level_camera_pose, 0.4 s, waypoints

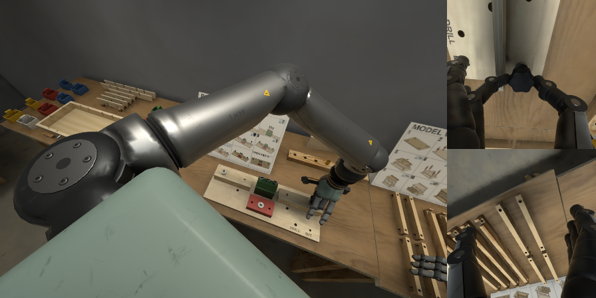R 628 614 -15, 0 100 0, -75 0 66, 126, tips 0 -75 145, 23 74 147, 0 74 147, -23 74 147. L 362 656 251, 1 100 0, 35 0 94, 29, tips 0 24 145, 23 -78 145, 0 -23 147, -23 -83 143. Base. Head 42 53. Camera 735, 0 80 61, 100 0 0
R657653246500600500425500566126t500500500i500500500m500500500r500500500 L590664313501600500535500594029t500500500i500500500m500500500r500500500 B500500500 E500500

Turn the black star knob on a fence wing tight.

R657654246500600500425500566126 L590664313500600500594500535015t500487496m500521493r500504502
